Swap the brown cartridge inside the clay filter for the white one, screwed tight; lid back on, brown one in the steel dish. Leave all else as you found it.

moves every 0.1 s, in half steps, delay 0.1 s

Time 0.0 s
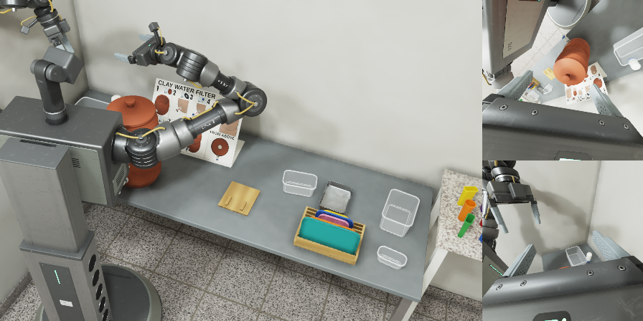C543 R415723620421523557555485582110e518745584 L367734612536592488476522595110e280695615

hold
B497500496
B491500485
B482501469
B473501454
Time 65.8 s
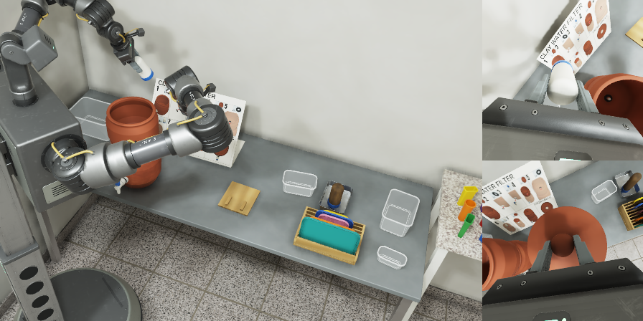C543 R483776586526585546587500451042e490709500 L414772664536588530511528405049e337696668

L494496390484530534500e553446453
L487500376479532543500e564458452
L482502369475534545500e570472455
L483500384476532540500
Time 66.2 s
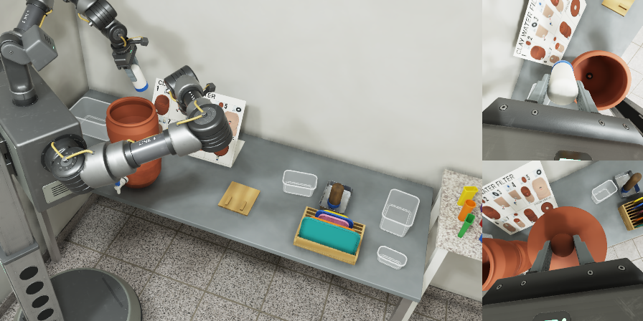C543 R483776586526585546587500451042e490709500 L412771644521596516487519403049e346688661

L486500409480526530500
L490500444486516520500
L492500475
hold
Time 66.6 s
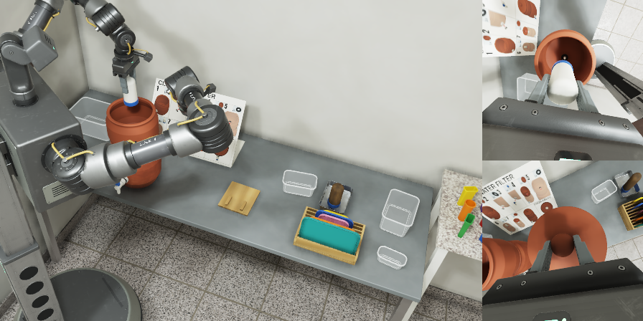C543 R484776586526585546587500451042e490709500 L410771624500600501467501406049e357686654

hold
hold
L501520498
L501546498
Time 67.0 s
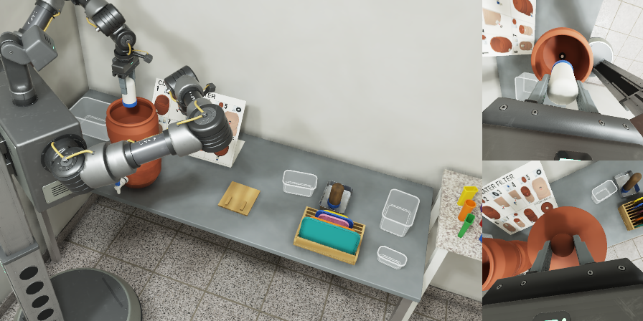C543 R483776586526585546587500451042e490709500 L410771624500600500467500406049e357686654

L498578499
L497598500e534558521
L497612500e538568520
L498612499e540572518
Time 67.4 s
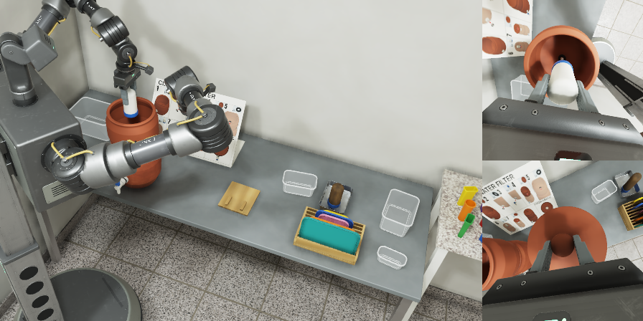C543 R483776586526585546587500451042e490709500 L410786624500600500467500406049e363695658

L498596499e534566513
L498574499e525554511
L498550499e516538506
L498530499e510522503
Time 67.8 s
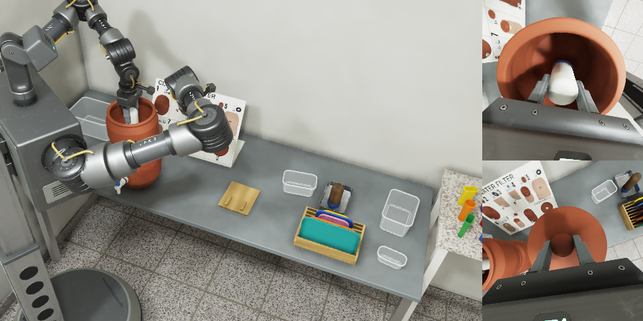C543 R484776586526585546587500451042e490709500 L410807624500600500467500406049e370708661

L498518499
L498514499
L498508499
hold
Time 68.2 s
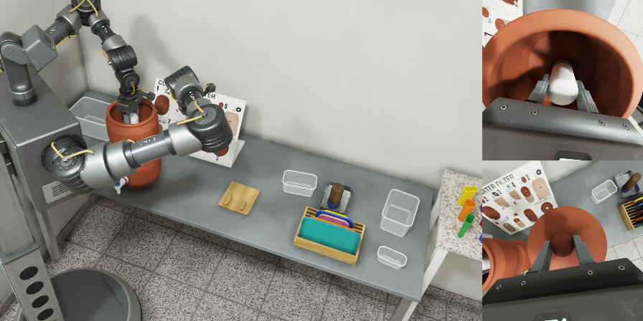C543 R483776586526585546587500451042e490709500 L410813624500600501467501406049e372713661

hold
L498498499500500500500
hold
L498500499
hold
L498502499
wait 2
L498502499500516500500
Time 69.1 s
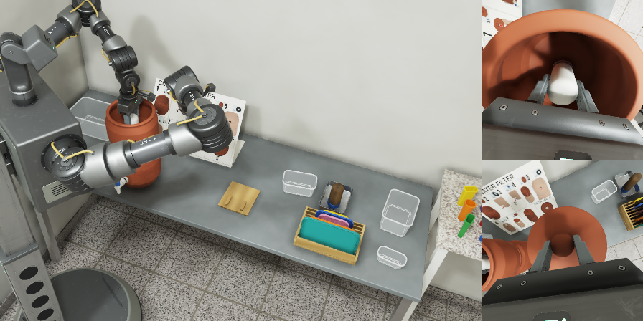C543 R483776586526585546587500451042e490709500 L410813624500600500467500406049e372713661

L498500499500534500500
L498500499500558500500
L497500497500578500500e501492496
L497500497500596500500
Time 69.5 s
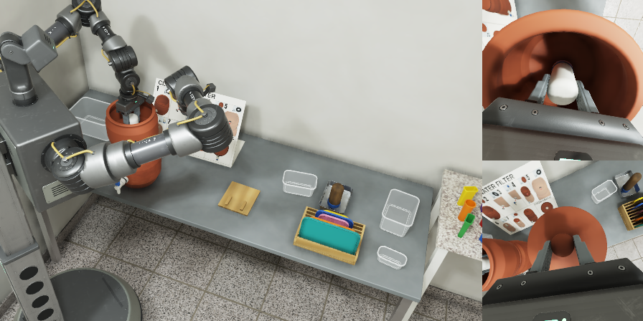C543 R483776586526585546587500451042e490709500 L410813624500600500446500416049e372713661

L497500497500606500500
L496500499500612500500e502492494
L497500500500612500500
L497500500500612500500e502486491
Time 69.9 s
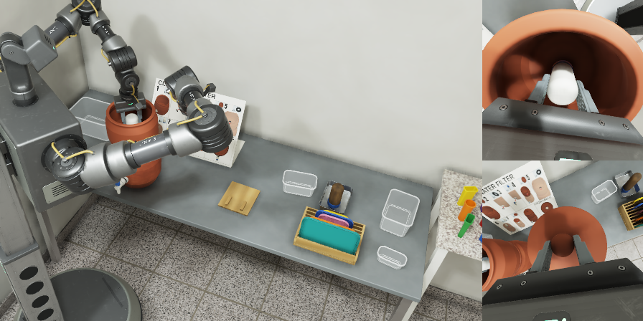C543 R484776586526585546587500451042e490709500 L409813624500600500401500484049e372710660

L497500500500612500500
L497500500500612500500
L497500500500612500500e502492494
L499500502500612500500
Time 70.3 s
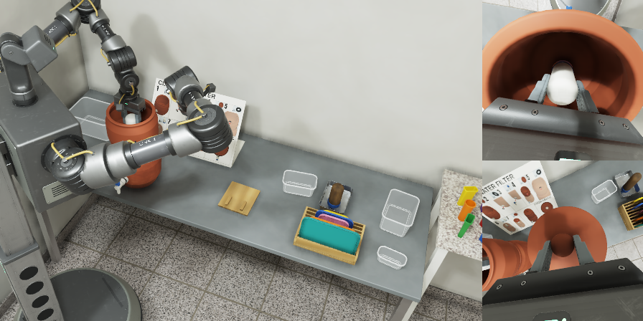C543 R483776586526585546587500451042e490709500 L409813624500600500420500560049e372708659

L499500502500612500500
L499500502500612500500e504492493
L499500502500612500500
L500500500500612500500e504492493
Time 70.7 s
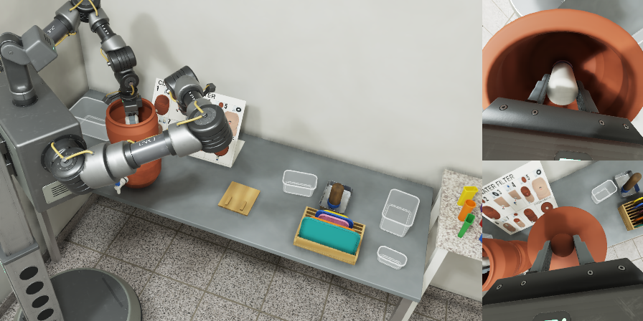C543 R483776586526585546587500451042e490709500 L409813624500600500488500599049e372706658

L500500500500612500500
L500500500500612500500e503488490
L500500500500614500500e500506503
L500500500500614500500
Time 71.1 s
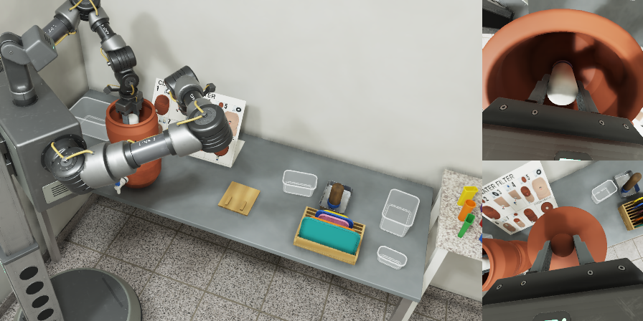C543 R483776586526585546587500451042e490709500 L409813625500600500563500578049e373706657

L501502498500612500500
L501500498500612500500
L501500498500610500500
L501500498500598500500e504492493
